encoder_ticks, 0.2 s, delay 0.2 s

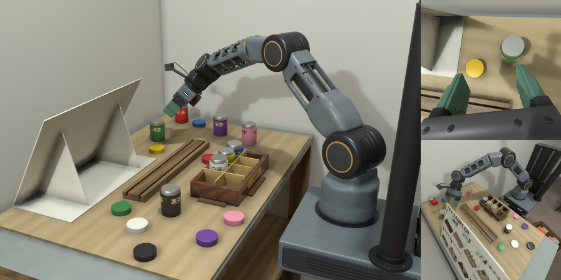R joints 27 43 71 43 42 112, 680 -223 946, 64 18 -75, 26 -97 -2, 70. Torso joints 422. Base. Camera -63 1099 1444, 39 -84 -38, -91 -41 0
2358,2538,2854,2537,2523,3317,70,422,0,0,2048

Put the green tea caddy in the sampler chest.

2318,2734,2532,2332,2524,3663,70,422,0,0,2048
